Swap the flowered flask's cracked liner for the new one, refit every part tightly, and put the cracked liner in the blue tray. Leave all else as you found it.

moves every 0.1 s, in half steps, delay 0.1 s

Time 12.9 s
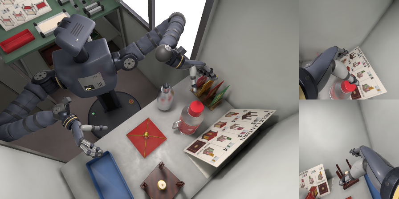C563 R444681296593535490503466406096t515488623i521606624m504606625r487607622l472604602e323686300 L552667353545552428417494444096t515512623i521394624m504394625r487393622l472396602e527665447

hold
R500498500 L500498500
R500492500e500492500 L500492500e500492500
R500484500e500484500 L500484500e500484500
R500478500e500478500 L500478500e500478500
R498472500e500472500 L498472502e500472500
R498466500e500466500 L498464500e500464500
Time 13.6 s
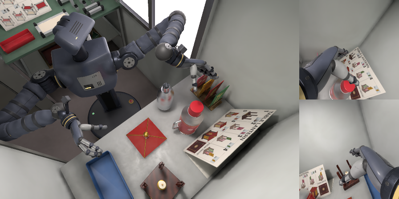C563 R444678296593535490503466406096t515488623i521606624m504606625r487607622l472604602e323683300 L552664353545552428417494444096t515512623i521394624m504394625r487393622l472396602e527662447

R500460500e500460500 L500458500e500460500
R500452500e500456500 L500454500e498456500
R500448500e500454500 L500450500e498454500
R500452500e500456500 L500452500e498456500
R500460500e500460500 L500458502e500460500
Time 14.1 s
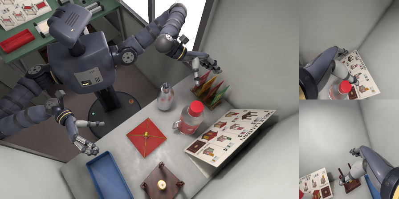C563 R444666296593535490503466406096t515488623i521606624m504606625r487607622l472604602e323672300 L552652353545552428417495444096t515512623i521394624m504394625r487393622l472396602e526650447

R500462500e500460500 L500462500e500460500
R500462502e500460500 L500462500e500460500
R500460502e500460500 L500460500e500460500
R500460500e500460500 L500460500e500460500
R498458500e500460500 L500460500e500460500
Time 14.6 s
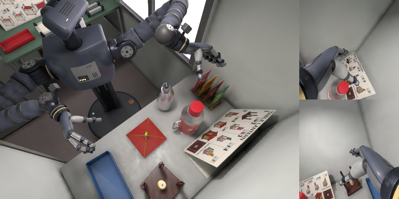C563 R444655296593535490503466406096t515488623i521606624m504606625r487607622l472604602e323661300 L552641353545552428417495444096t515512623i521394624m504394625r487393622l472396602e526639447

R498460500e500460500 L500460500e500460500
R500460500e500458500 L500458500e500460500
R500460500e500460500 L498460500e500460500
R500460500e500460500 L498460500e500460500
R500460500e500462500 L500460500e500462500
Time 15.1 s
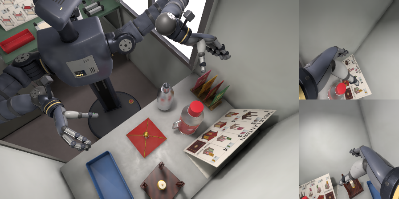C563 R444643296593535490503466406096t515488623i521606624m504606625r487607622l472604602e323650300 L552629353545552428417494444096t515512623i521394624m504394625r487393622l472396602e526628447

R500464500e500464500 L500464502e502466500
R500462500e500462500 L500462500e500462500
R500464500e500462500 L500464500e500462500
R498462500e500462500 L500464500e500462500
R498460500e500460500 L500458500e500460500
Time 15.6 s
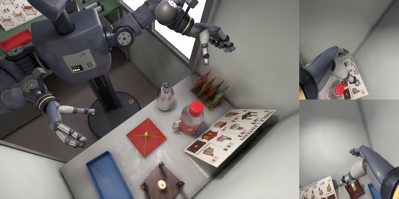C563 R444634296593535490503466406096t515488623i521606624m504606625r487607622l472604602e323639300 L552620353546552428417494444096t515512623i521394624m504394625r487393622l472396602e526617447

R500458500e500460500 L500458500e500458500
R500458500e500458500 L500458502e500458500
R500456500e500456500 L500456500e500458500
R500460500e500458500 L500460500e500460500
R500460500e500460500 L498460500e500460500
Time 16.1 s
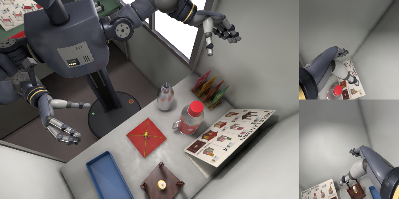C563 R444622296593535490503466406096t515488623i521606624m504606625r487607622l472604602e323628300 L552608353545552428417494444096t515512623i521394624m504394625r487393622l472396602e526606447

R500458502e500460500 L498458500e500460500
R500462500e500462500 L500462500e500462500
R500464500e500464500 L500464500e500464500
R500462500e500464500 L500462500e500464500
R500462500e500464500 L500462500e500462500
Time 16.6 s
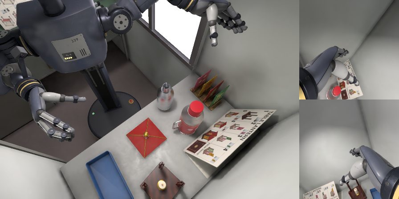C563 R444612296593535490503466406096t515488623i521606624m504606625r487607622l472604602e323617300 L552598353545552428417495444096t515512623i521394624m504394625r487393622l472396602e526595447

R500462500e500462500 L500462500e500462500
R498464500e500462500 L500464500e500464500
R498466502e500464500 L500464502e502464500
R500462502e500462500 L500462502e502462500
R500460500e500460500 L500462500e500460500
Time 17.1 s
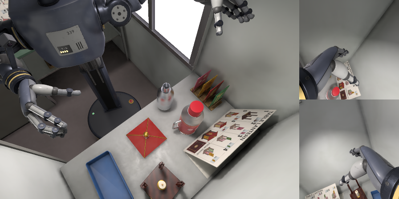C563 R444602296593535490503466406096t515488623i521606624m504606625r487607622l472604602e323607300 L552588353545552428417495444096t515512623i521394624m504394625r487393622l472396602e526585447

R500466500e500464500 L500466500e502464500
R500474500e500470500 L498474500e504470501
R500480500e500478500 L498480500e502478500
R500488498e500488500 L500486500e500486500
hold
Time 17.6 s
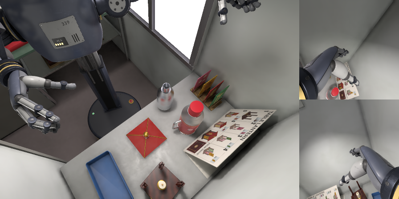C563 R444593296593535490503466406096t515488623i521606624m504606625r487607622l472604602e323598300 L552579353545552428417494444096t515512623i521394624m504394625r487393622l472396602e527577447

hold
hold
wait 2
R500500502502500500500
R503506506508496499500
R506516513514492498500
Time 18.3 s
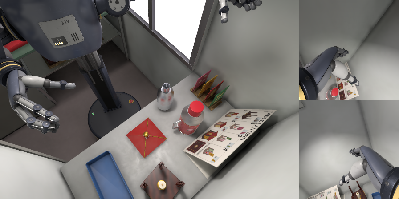C563 R444592296593535490503466406096t515488623i521606624m504606625r487607622l472604602e323598300 L552578353545552428417494444096t515512623i521394624m504394625r487393622l472396602e527576447

R510524517523490497500
R511532524533486496500
R514538532541484495500
R515540540549480492500e504538497
R514540548558478491500e502548496
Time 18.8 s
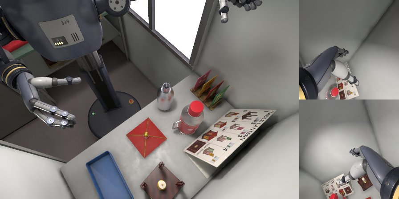C563 R446599301594533506511487402096t515488623i521606624m504606625r487607622l472604602e324602299 L552578353545552428417494444096t515512623i521394624m504394625r487393622l472396602e527576447

R511538554566478490500e500548498
R511532560574476487500e500552500
R508524564582476486500e500560502
R502512563589476485500
R498498560597476482500
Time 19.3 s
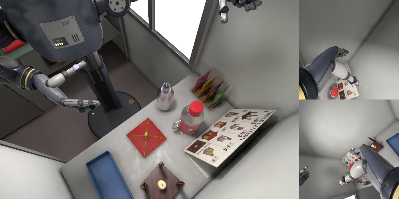C563 R450608319591503541535549420096t515488623i521606624m504606625r487607622l472604602e325617299 L552578353545552428417494444096t515512623i521394624m504394625r487393622l472396602e527576447

R493488552605478481500
R487478539609480482500e494572519
R481470522615482480500e493574525
R478464501622484479500e490574531
R473464476624486479500e487574537
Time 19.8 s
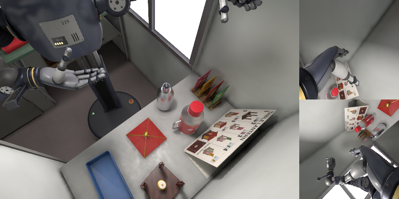C563 R448601330578445530557582502096t515488623i521606624m504606625r487607622l472604602e323635303 L552578353545552428417494444096t515512623i521394624m504394625r487393622l472396602e527576447

R470472454626488478500
R466486433630490478500
R464504417630492478500
R462526406630496476500
R458552402630500476500
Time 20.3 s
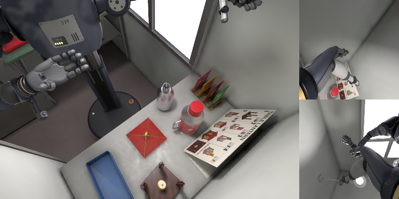C563 R438596313564437457564513576096t515488623i521606624m504606625r487607622l472604602e319654315 L552578353545552428417494444096t515512623i521394624m504394625r487393622l472396602e527576447

R456576402628502478500e478554566
R453598409626504478500e479552568
R451616423622508477500e477544570
R451630441618512479500e477536568
R451640459613514482500e477530568
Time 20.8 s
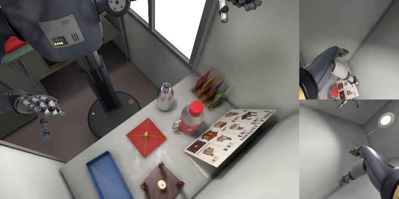C563 R425621287556508417556423531096t515488623i521606624m504606625r487607622l472604602e312667332 L552578353545552428417494444096t515512623i521394624m504394625r487393622l472396602e527576447

R450644480607516483500e478524566
R452640498601518485500e478518564
R454632514592518488500e480512560
R456622529586518491500e481508556
R459610539579516494500e482506550
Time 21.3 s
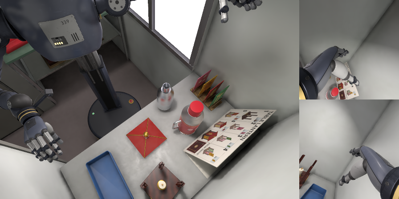C563 R412661284553569450540428443096t515488623i521606624m504606625r487607622l472604602e306673350 L552578353545552428417494444096t515512623i521394624m504394625r487393622l472396602e527576447

R462596546571516495500
R466582548563516496500
R470568547555514497500
R474556543544512500500e490500531
R479542538536510501500e494502528
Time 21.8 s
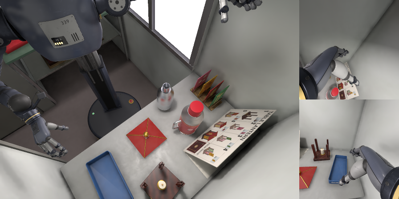C563 R402687298554584493524477406096t515488623i521606624m504606625r487607622l472604602e301673362 L552578353545552428417494444096t515512623i521394624m504394625r487393622l472396602e527576447

R484530530528508500500e495498520
R489520523520504501500e495498511
R492512513512502502500
hold
hold
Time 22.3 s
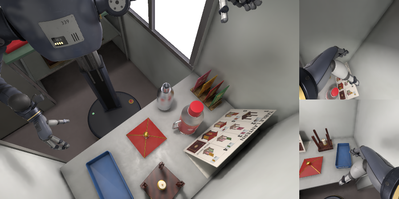C563 R398694306555583510518499402096t515488623i521606624m504606625r487607622l472604602e300673368 L552578353545552428417494444096t515512623i521394624m504394625r487393622l472396602e527576447

hold
L500502500
L502508498502502500500
L509520495504504502500
L513534490506504503500
L518550484507508505500e522538489
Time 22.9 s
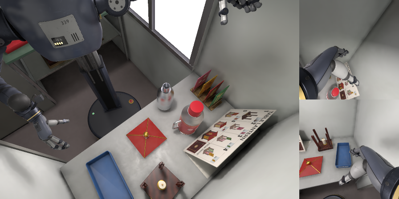C563 R398695306555583510518500402096t515488623i521606624m504606625r487607622l472604602e300673367 L552580353544553428416495445096t515512623i521394624m504394625r487393622l472396602e528578447

L519564478509512505500e528556485
L517578474513514506500e531566482
L514592470515516508500e529572477
R500500500 L507604463515520508500e527582475
L496616455517524506500e526592471
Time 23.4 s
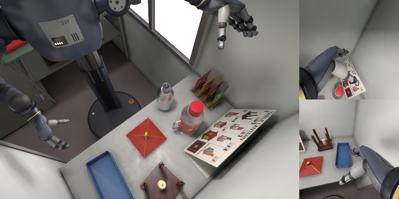C563 R398695306555583510518500402096t515488623i521606624m504606625r487607622l472604602e300673367 L556596348535562429412496453096t515512623i521394624m504394625r487393622l472396602e535592443

L482622449517526506500e520600466
L467628445517530506500e513604459
L451630441517534506500e505608458
L433626439515536506500e498610455
L417620437514538504500e488610450
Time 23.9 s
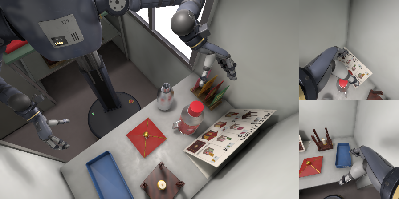C563 R398695306555583510518500402096t515488623i521606624m504606625r487607622l472604602e300672368 L549634333510576435402496479096t515512623i521394624m504394625r487393622l472396602e539620433

L401612437512542502500e478608449
L389600439508542501500e468604448
L380586444506542501500e462598449
L374572448502542500500e456588450
L373558454500540500500e452580452
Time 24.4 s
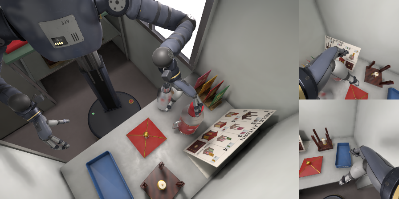C563 R398695306555583510518500402096t515488623i521606624m504606625r487607622l472604602e300673367 L520663317485582444402494517096t515512623i521394624m504394625r487393622l472396602e532649419

L376544462498536498500e449570455
L381530467496534498500e449560459
L393518472494530497500e452550464
L406512480494526499500e457542470
L421506486494522499500e463532475
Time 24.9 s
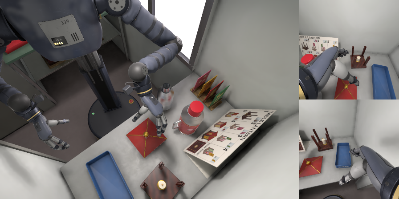C563 R398695306555583510518500402096t515488623i521606624m504606625r487607622l472604602e300673367 L487674307469581450413497549096t515512623i521394624m504394625r487393622l472396602e518667407

L439502490496516499500e470524482
L457500492496512499500e479516487
L476500497
L492500499
hold
